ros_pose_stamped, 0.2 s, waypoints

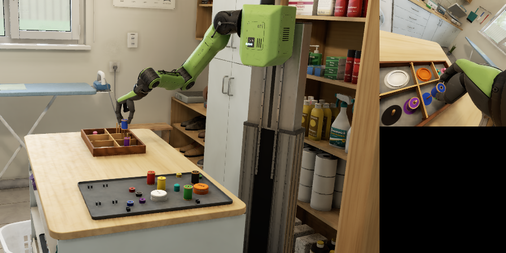R 398 -451 115, 1 -4 -100, 18 -98 4, 19, tips 16 27 125, 24 63 126, 6 60 125, -10 43 56. Base. Camera 1788 928 574, -78 -58 -24, -60 80 5
pose: {position: {x: 0.3981, y: -0.4507, z: 0.1149}, orientation: {x: 0.995, y: 0.093, z: 0.004, w: 0.019}}
gripper: {position: 0.0192}
thumb: {thumb_x: 0.0159, thumb_y: 0.0272, thumb_z: 0.1246}
index: {index_x: 0.0240, index_y: 0.0631, index_z: 0.1262}
middle: {middle_x: 0.0063, middle_y: 0.0597, middle_z: 0.1253}
ring: {ring_x: -0.0100, ring_y: 0.0427, ring_z: 0.0564}
base: {forward: 0.0000, left: 0.0000, turn_left: 0.000}

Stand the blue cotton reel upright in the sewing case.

pose: {position: {x: 0.3981, y: -0.4507, z: 0.1029}, orientation: {x: 0.993, y: 0.114, z: 0.015, w: 0.019}}
gripper: {position: 0.0041}
thumb: {thumb_x: 0.0177, thumb_y: 0.0376, thumb_z: 0.1224}
index: {index_x: 0.0228, index_y: 0.0548, index_z: 0.1232}
middle: {middle_x: 0.0062, middle_y: 0.0576, middle_z: 0.1249}
ring: {ring_x: -0.0099, ring_y: 0.0427, ring_z: 0.0565}
